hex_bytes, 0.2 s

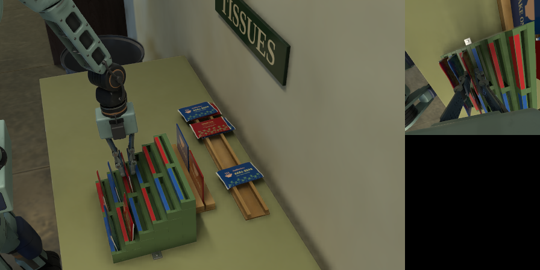R -208 850 960, 7 100 -3, 97 -6 23, 14. Base. Camera 971, 0 61 79, 100 1 0

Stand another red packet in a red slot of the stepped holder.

7F98097BA800800800E60800800800
